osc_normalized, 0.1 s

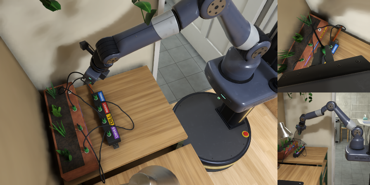R 720 -131 216, 37 -32 -87, -70 -71 -3, 12. Base. Camera 740 435 906, -21 -52 -83, -92 39 0

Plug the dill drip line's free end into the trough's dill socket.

[0.118, -0.082, -0.010, -0.058, -0.067, -0.001, 1.00, 0.000, 0.000, 0.000]
